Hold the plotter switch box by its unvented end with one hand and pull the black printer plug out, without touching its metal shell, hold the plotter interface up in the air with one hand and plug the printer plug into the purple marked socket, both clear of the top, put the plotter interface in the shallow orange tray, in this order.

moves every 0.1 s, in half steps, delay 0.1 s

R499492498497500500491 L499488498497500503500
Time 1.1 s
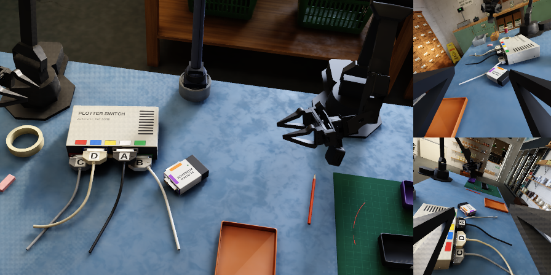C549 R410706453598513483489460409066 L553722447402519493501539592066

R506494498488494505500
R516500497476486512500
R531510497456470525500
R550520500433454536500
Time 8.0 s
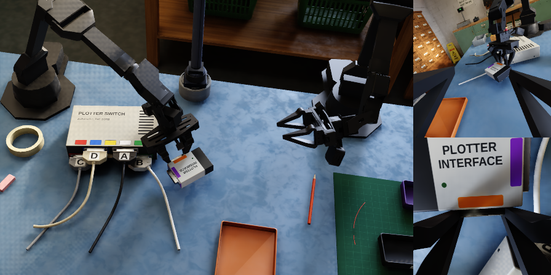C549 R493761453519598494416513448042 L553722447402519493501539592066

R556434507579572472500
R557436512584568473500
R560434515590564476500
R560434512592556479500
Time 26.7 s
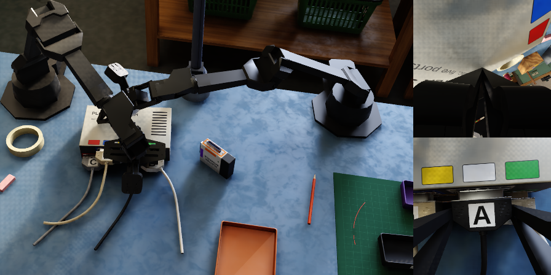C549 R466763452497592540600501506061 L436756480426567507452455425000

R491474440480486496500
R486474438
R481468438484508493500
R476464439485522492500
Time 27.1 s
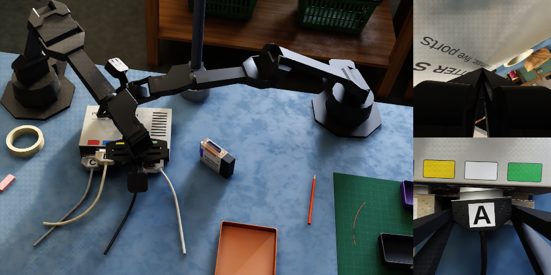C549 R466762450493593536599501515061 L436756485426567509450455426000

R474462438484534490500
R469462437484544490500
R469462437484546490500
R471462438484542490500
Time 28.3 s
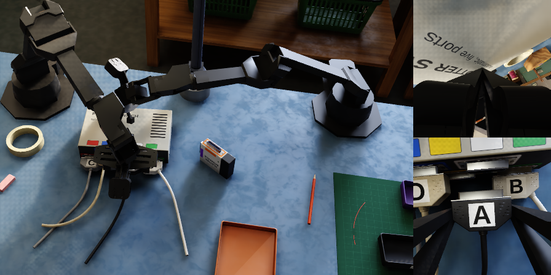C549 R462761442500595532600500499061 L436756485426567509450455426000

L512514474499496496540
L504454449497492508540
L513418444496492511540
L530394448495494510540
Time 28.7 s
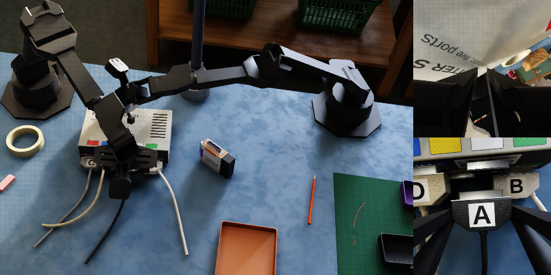C549 R462761442500595532600500499061 L436756483426567508451455425015

L567376464494498500540
L600364478494504490533
L631370478493506482500
L654392468492508475500
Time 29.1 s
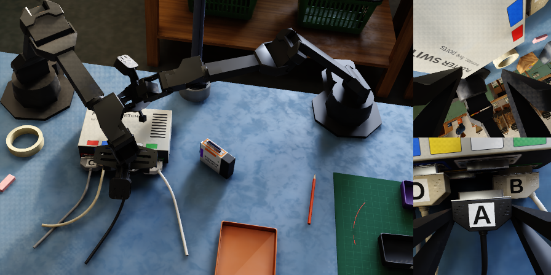C549 R462761442500595532600500499061 L447747478430572507448457426052

L667414452494506474500
L675428443495504473500
L676438439496502474500
L676446439498502473500
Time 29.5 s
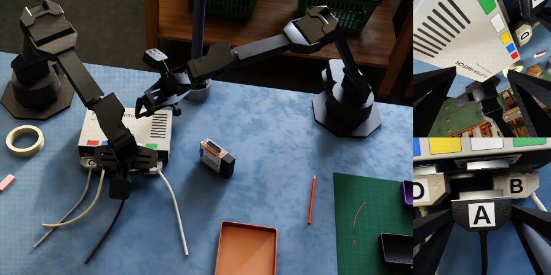C549 R462761442500595532600500499061 L473740472445583508438466429062

L674458438499500474500
L671472433502498475500
L666486429505496475500
L658496426508494475500
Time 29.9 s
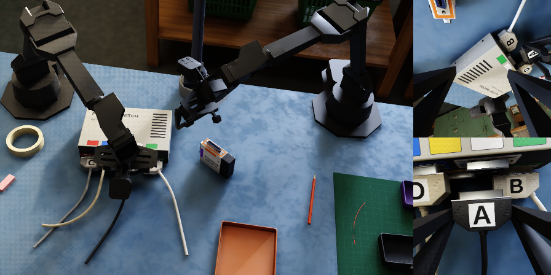C549 R462761442500595532600500499061 L500738462461592510432478429062

L639504431509492477500
L618508441510492481500
L589504456507494486500
L564498467505496493500
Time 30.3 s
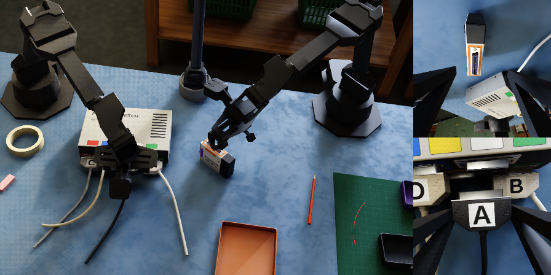C549 R462761442500595532600500499061 L522743452475596515433494426062

L537488479
L519482489498498501500
L506478495
hold
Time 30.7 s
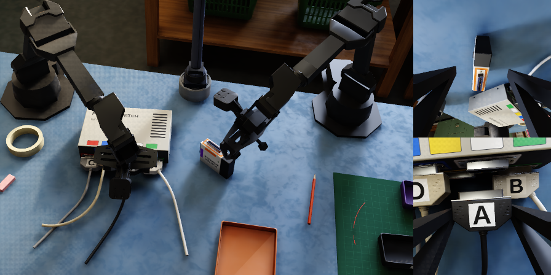C549 R462761442500595532600500499061 L529746448478596517434499425062

L500480497
L500496497498502501500
L500518497502504499500
L496540501500508497500
L491556505502508496500
L487562509
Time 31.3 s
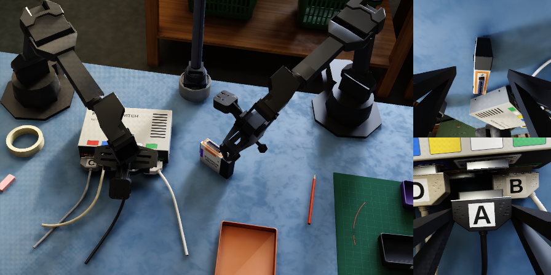C549 R462761442500595532600500499061 L529748448480596518433500426062

L482560516
L482554516
L485542513
L489526509
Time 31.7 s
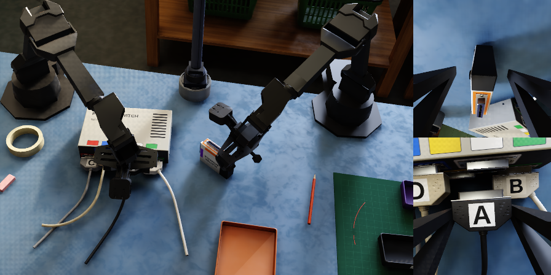C549 R462761442500595532600500500061 L527759450482597519432502427062

hold
hold
hold
L493492504500502503460
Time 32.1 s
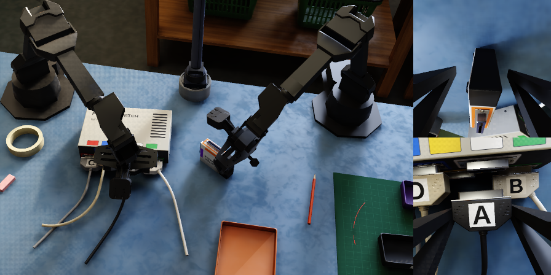C549 R462761442500595532600500500061 L527763450482597519431502427062

L493492504500502503460
L494492502500502503460
L494492502500502503460
L494492502500502503460
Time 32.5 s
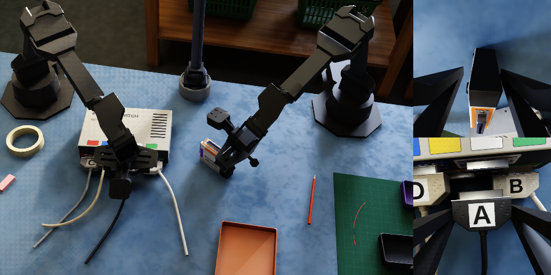C549 R462761442500595532600500500061 L527763451482597519431502427040

hold
hold
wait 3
R510456494495498497500 L490450498497500505500
R512422492493500495500 L486410496494498508500
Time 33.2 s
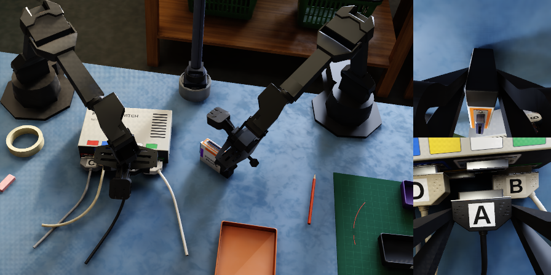C549 R462761442500595532600500500061 L527763451482596520431502428027

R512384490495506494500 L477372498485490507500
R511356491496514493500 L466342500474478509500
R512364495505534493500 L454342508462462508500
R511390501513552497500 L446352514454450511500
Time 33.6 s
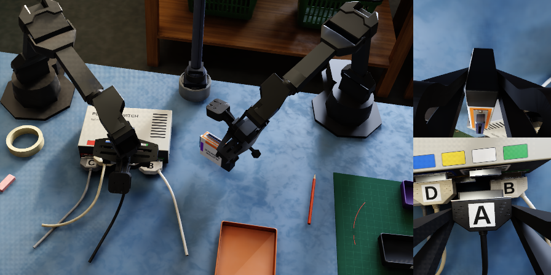C549 R463752442500594533600501497061 L526753451483597516436501423027

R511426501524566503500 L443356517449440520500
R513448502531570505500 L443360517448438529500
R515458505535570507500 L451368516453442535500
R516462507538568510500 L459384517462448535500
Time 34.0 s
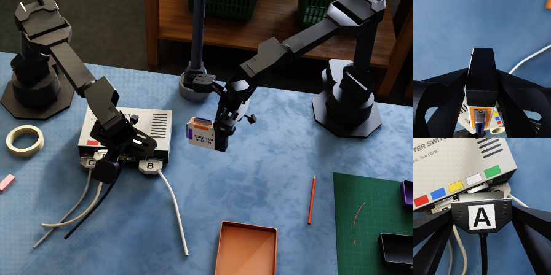C549 R465740443509590543594507466061 L519736453480597487464480409027

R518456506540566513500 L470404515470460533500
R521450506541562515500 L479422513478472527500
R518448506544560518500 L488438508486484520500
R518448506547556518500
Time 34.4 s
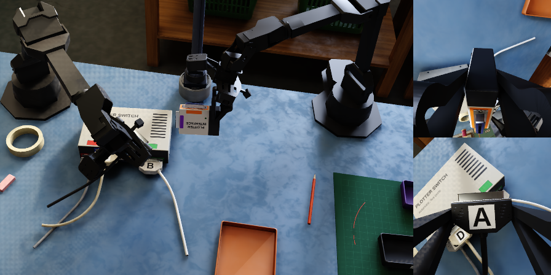C549 R467737446520580557573526437061 L514725456473590465493462408027

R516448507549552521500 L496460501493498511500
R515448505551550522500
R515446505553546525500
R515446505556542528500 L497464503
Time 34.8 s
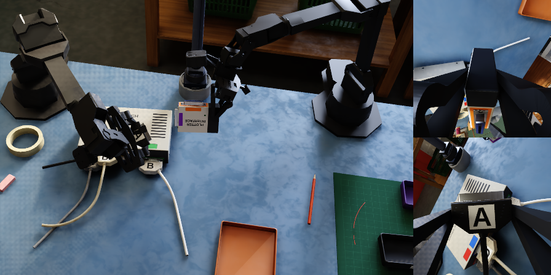C549 R470731448529565570546555430061 L513724456473588462497460408027

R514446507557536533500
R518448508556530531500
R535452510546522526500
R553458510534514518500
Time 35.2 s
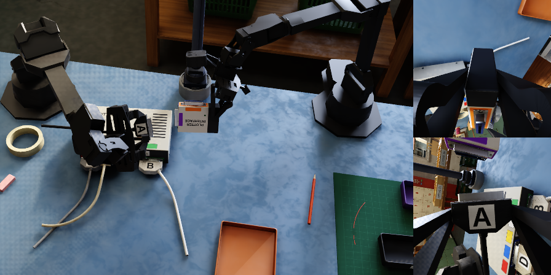C549 R472725449534547581517582445061 L513724456473588462497460409027

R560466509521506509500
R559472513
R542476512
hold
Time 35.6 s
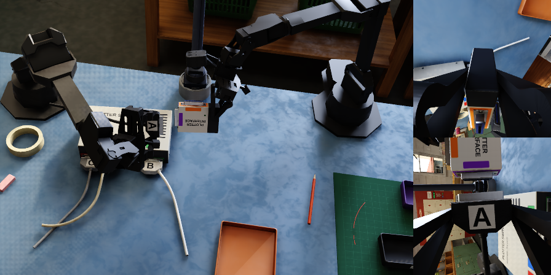C549 R480722450536537586505591459061 L513724456473588462497460409027

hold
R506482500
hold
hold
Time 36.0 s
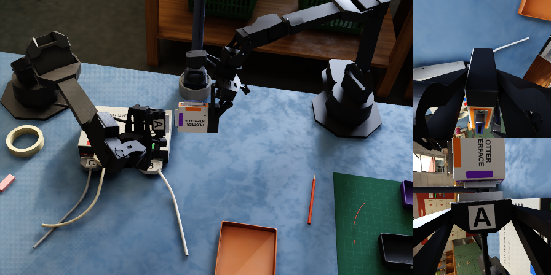C549 R482722451536536586505591459061 L513724456473588462497460409027

R501480520
R497478537
R496482554497500497500
R498476559497500497500
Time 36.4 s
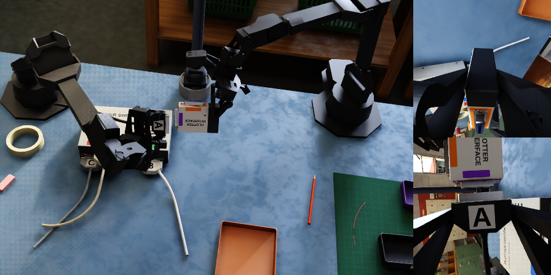C549 R482723452536535586504592461061 L513724456473588462497460409027

R508476549
R514474532498500494500
R516470518
hold
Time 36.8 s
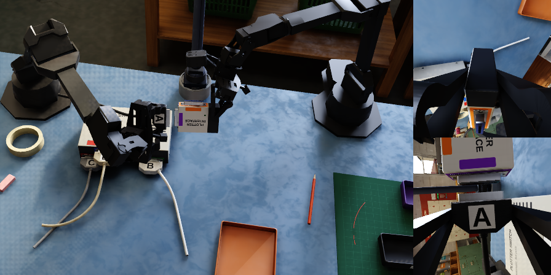C549 R482725458536534587502593462061 L513724456473588462497460409027

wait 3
R505468506
R508468506495500494500
R510468505495502494500
R511468507
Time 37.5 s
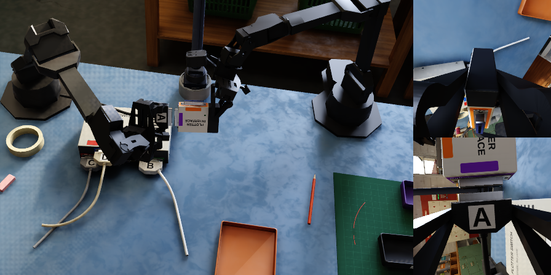C549 R483724459536534587503593463061 L513724456473588462497460409027

hold
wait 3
R507470505
R508470506495502497500
R511470507
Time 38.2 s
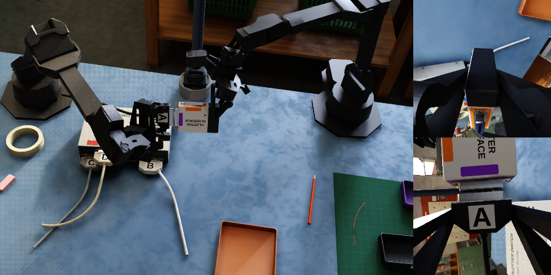C549 R484724459537534586503593463061 L513724456473588462497460409027

R511470507493502495500
R511470507
R511470507493502495500
hold
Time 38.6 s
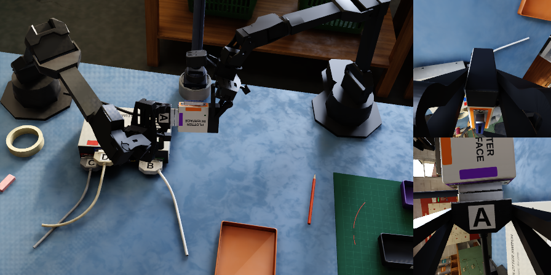C549 R485725459538534586501593462061 L513724456473588462497460409027

hold
hold
R523474512495500494500 L486462515498504513500
R538478517496498493500 L478462524496506514500
R545476525497496490500 L470460533497510515500
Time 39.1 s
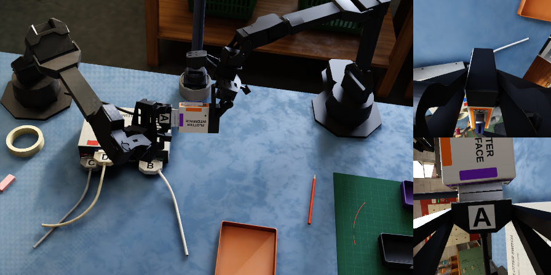C549 R485725459539535585500593462061 L513724456473588462497460409027

R550476534498494489500 L461462544497512518500
R555474545500492487500 L450458556498516520500
R561472556498490486500 L441456566498520523500
R566470562497488484500 L435454574500522524500
